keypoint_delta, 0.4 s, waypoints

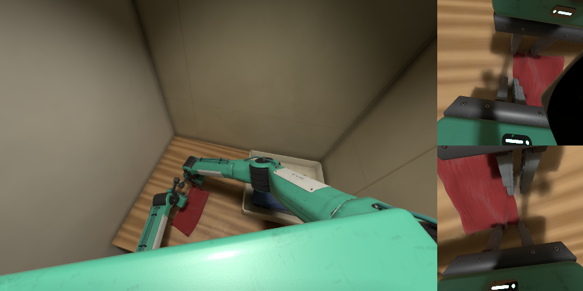R -129 887 409, -1 100 -1, -90 0 43, 36. L -187 889 347, 25 85 46, 88 0 -48, 11. Base. Head -9 52. Camera 906, 0 79 62, 100 0 0

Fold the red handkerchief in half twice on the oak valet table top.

R500488500 L500502500496500502503500497 B500500500 E501501
